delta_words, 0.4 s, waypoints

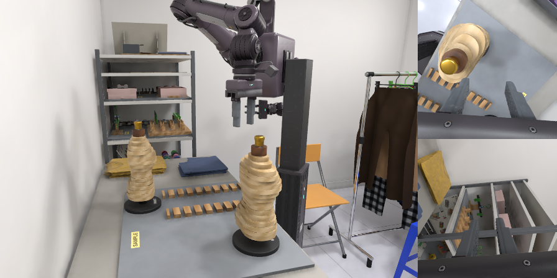R 227 217 1696, -100 1 4, -1 -100 0, 24. L 101 140 819, 0 100 0, -72 0 -69, 52. Base. Camera 580, 0 23 97, 100 0 0

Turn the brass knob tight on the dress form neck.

R right 0 tipaway 0 L left 11 up 3 near 9 tipaway 0 B500500500
